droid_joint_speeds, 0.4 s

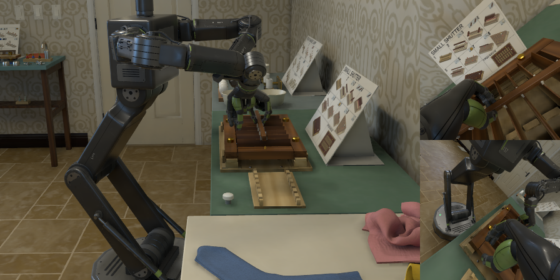R joints 98 58 -107 87 -48 84 80, 424 -280 152, 0 0 -100, -54 84 0, 26, tips 15 26 124, 23 68 126, 7 67 125, -10 41 66, -21 39 60. L joints 94 14 -114 114 48 -86 124, 443 22 84, 5 -1 -100, -96 -26 -4, 10, tips 15 -34 124, 24 -58 125, 7 -59 125, -10 -42 56, -22 -42 51. Torso joints 433. Base. Camera 766 -1799 588, -26 92 -30, 96 27 -2

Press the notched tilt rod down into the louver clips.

[0.00, 0.00, 0.00, 0.00, 0.00, 0.00, 0.00, 0.73, 0.000, 0.000, 0.000, 0.000, 0.000, 0.000, 0.000, 0.000, 0.000, 0.000, 0.000, 0.000, 0.000, 0.000, 0.000, -0.01, 0.00, -0.01, 0.00, -0.02, 0.00, 0.01, 1.00, 0.000, 0.000, 0.000, 0.000, 0.000, 0.000, 0.000, 0.000, 0.000, 0.000, 0.000, 0.000, 0.000, 0.000, 0.000, 0.000, 0.000, 0.000, 0.000]
